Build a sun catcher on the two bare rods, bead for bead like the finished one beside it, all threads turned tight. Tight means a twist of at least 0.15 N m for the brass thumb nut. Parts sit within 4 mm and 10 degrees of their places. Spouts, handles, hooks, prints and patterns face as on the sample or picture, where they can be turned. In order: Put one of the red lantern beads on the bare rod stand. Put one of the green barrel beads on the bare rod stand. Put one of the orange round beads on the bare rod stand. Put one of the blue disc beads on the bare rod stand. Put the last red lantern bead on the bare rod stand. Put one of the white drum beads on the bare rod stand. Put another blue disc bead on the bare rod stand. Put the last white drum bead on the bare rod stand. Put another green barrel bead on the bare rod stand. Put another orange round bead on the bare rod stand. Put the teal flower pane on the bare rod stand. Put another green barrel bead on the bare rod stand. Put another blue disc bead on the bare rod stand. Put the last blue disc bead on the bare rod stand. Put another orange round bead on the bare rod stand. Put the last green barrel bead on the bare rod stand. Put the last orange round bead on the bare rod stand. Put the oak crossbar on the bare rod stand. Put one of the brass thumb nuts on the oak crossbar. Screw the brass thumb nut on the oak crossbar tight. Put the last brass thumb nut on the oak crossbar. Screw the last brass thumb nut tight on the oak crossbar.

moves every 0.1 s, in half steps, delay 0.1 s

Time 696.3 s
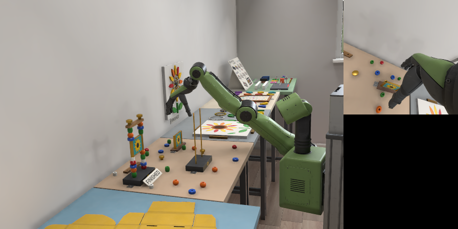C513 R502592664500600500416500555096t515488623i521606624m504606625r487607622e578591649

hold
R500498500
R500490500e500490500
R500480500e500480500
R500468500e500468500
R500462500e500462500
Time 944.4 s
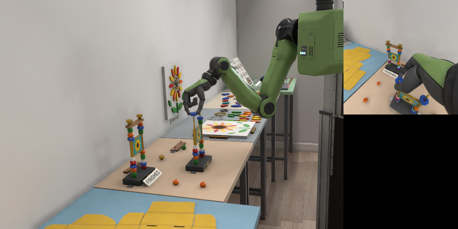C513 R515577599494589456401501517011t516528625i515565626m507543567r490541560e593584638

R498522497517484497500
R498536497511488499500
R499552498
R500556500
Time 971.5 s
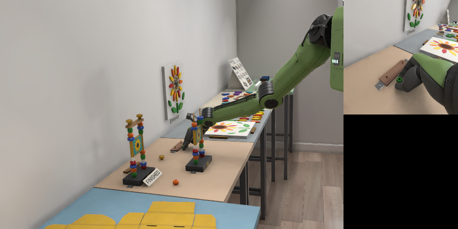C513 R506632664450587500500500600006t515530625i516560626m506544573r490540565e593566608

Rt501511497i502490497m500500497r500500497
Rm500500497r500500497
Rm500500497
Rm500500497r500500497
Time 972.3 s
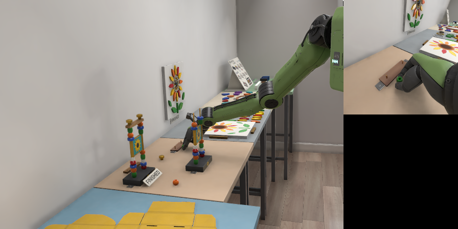C513 R506631664450587500501500600006t515531625i516560626m506544566r490541558e594566609

R505428497505510504500
R510416485510502506500m500501498r499501499
R512410473514494508500
R514410455515490506500
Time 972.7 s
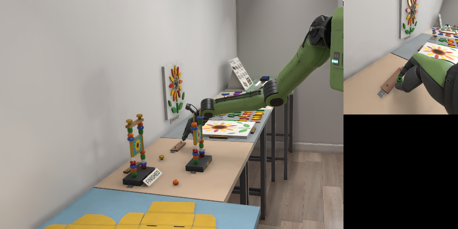C513 R508613662447584508504493600006t515531625i516560626m507545563r490542556e605564616

R512410440513490502500
R510412428512490498500
R506414421509492495500
R501418417505496493500
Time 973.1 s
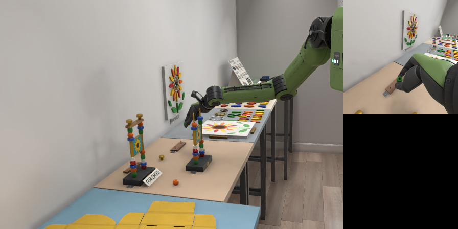C513 R511597651446583511498485599006t515531625i516560626m507545563r489542556e612560622

R499424413500498491500
R499428409498498492500
R502432405493496492500
R505436403492494493500
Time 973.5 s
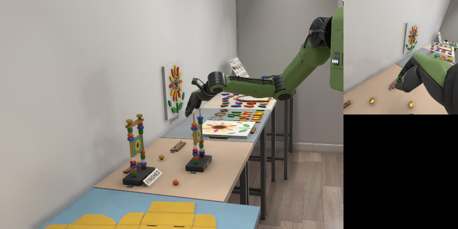C513 R511582633450586511496485599006t515531625i516560626m507545563r489542556e606563618

R509440401488492495500
R510448400487492498500
R510456400484490500500
R511474409485486502500
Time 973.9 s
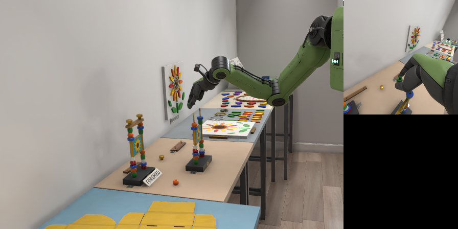C513 R514570613452588502491493599006t515531625i516560626m507545563r489542556e599568610

R510492423489486504500
R507512450492488502500
R503524477496492500500
R501520493
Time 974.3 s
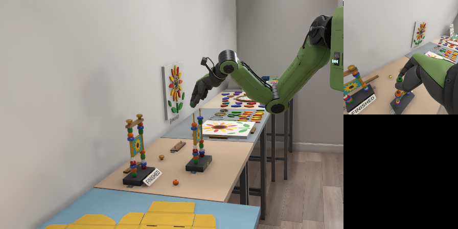C513 R516569600451587491482500598006t515531625i516560626m507545563r489542556e599572604

hold
hold
hold
R498506501
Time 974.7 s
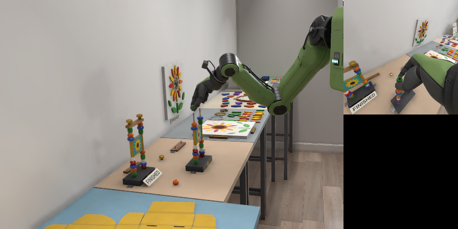C513 R516571599451587491481500598006t515531625i516560626m507545563r489542556e600572604

R498512501499498498500t502510497r500501500
R500520500
R499524498
R500526500498498505500
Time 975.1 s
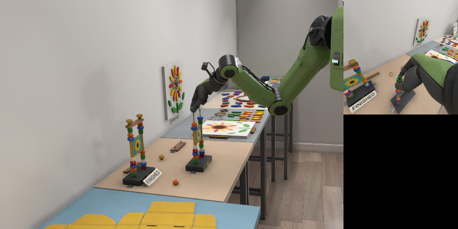C513 R516574599452587490480501598006t516531624i516560626m507545563r489543556e601573604

R503524501498498513500
R504524500496496518500
R503524501496494521500
R503524501497494515500
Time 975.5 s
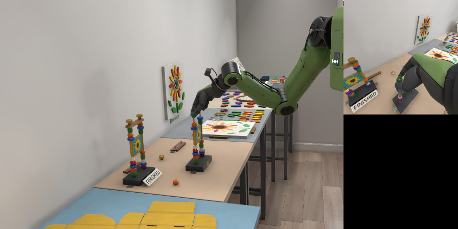C513 R516580599443581487478500598006t516531624i516560626m507545563r489543556e610573608

R502522499498494508500
R499514498
R499506498
hold
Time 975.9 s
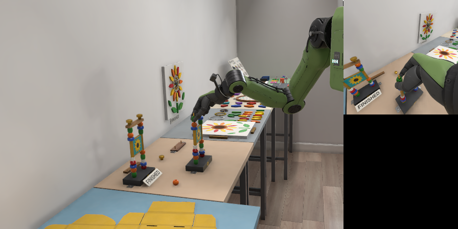C513 R516583599440579484475501597006t516531624i516560626m507545563r489543556e614573610

hold
R500498500t501507499i501492498
R499494498t500502499i500497499
R493478495503498498500t500499500i500501500
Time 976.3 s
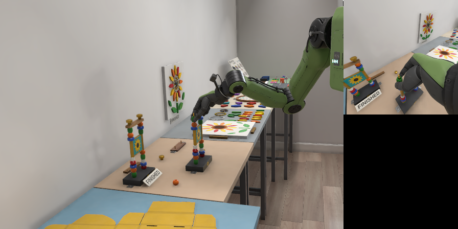C513 R516582599440579485475500597007t516531625i516561626m507545563r489543556e614573610

R483462491508494493500t500498500i500502500
R470458483512486489500t500497500i500503500
R460464474516478484500t500494500i499507500m500500502r500499501
R456480467516470484500t500487500i499514499m500501504r500499505
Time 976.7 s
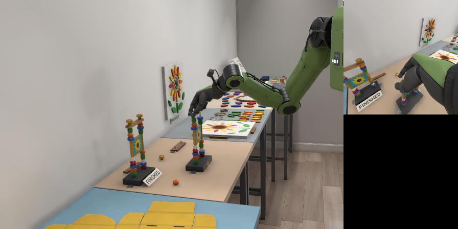C513 R512576597446583486469496595011t515529624i516564626m507545563r489543556e604574604

R456494463513468483500t500490500m500499506r501497507
R457522453510468485500m500500506r501498507
R458548446504466486500i500502500m500499505
R464574440501470490500m500499505r500500503
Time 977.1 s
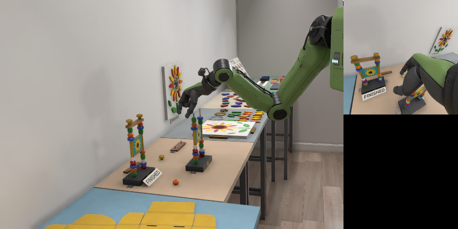C513 R503579587461590482445493583028t515518624i515576625m507545571r490540564e596578593

R472586442498474492500
R483596445494478497500
R489600451492484502500
R496604456490488506500
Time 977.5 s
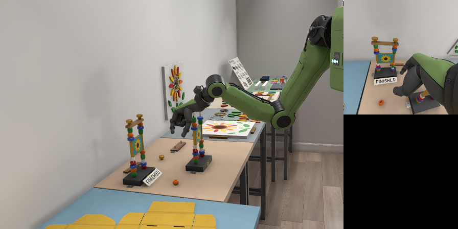C513 R499595576468591474433497574027t515517624i515576625m507543574r490540566e599583582

R499604462488490507500
R503598469490492506500
R503586477492494507500
R502564487496496505500
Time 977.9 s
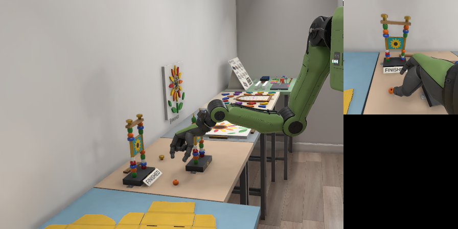C513 R498618568466587465428500570027t515517624i515576625m507543574r490540566e606587577

R502544495498498501500
R499522498
hold
hold
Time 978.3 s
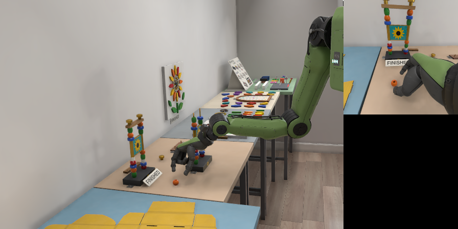C513 R498624568466587464427500569027t515517624i515576625m507543574r490540566e607588576

hold
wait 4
R487508493500498500500t500505500i500495500
R476518486500496500500
R476530486500494500500t500505500i500495500
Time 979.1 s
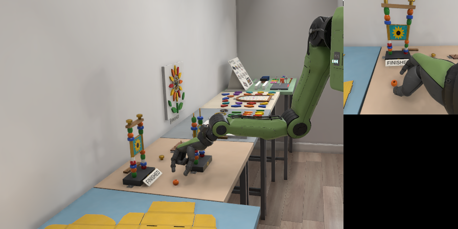C513 R497625567466587463427500568024t515520624i515574625m507543574r490540566e605588574

R485538490t500504500i500495500
R494534497t500504500i500495500
R499524498500498500500t500504500i500495500
R500512500t500504500i500495500
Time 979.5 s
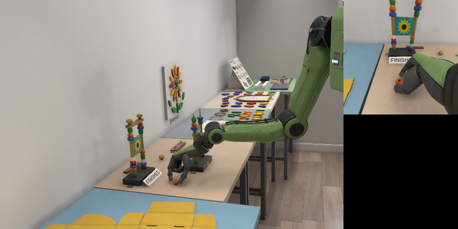C513 R494632565467587462425500566016t516525624i515568625m507543574r490540566e603587572

Rt499504500i500495500
Rt499504500i500495500
R501500502t499505500i500495500
Rt500503499i500497499
